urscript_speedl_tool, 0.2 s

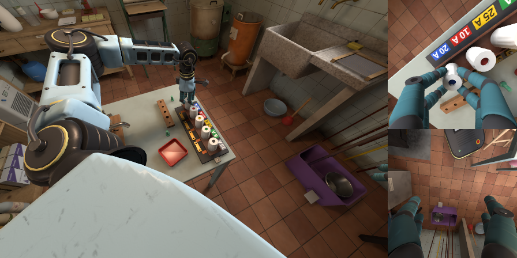R 455 293 20, 0 100 0, -54 0 84, 112, tips 19 -66 131, 19 66 131, -19 66 131, -19 -66 131. L -29 463 472, 0 100 0, -21 0 -98, 15, tips 19 15 130, 19 -16 130, -19 -16 130, -19 16 131. Base. Head 35 57. Camera 547, 0 84 54, 100 0 0

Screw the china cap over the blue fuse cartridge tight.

speedl(in_tool([0.000, 0.000, 0.000, 0.00, 0.00, 0.00]), a=5) # right
rq_move(0) # right
set_thumb([0.000, 0.000, 0.000]) # right
set_index([0.000, 0.000, 0.000]) # right
set_middle([0.000, 0.000, 0.000]) # right
set_ring([0.000, 0.000, 0.000]) # right
speedl(in_tool([0.000, 0.000, 0.000, 0.01, 0.00, 1.98]), a=5) # left
rq_move(253) # left
set_thumb([0.000, 0.000, 0.000]) # left
set_index([0.000, 0.000, 0.000]) # left
set_middle([0.000, 0.000, 0.000]) # left
set_ring([0.000, 0.000, 0.000]) # left
set_base([0.000, 0.000, 0.00])
set_head([0.00, 0.00])
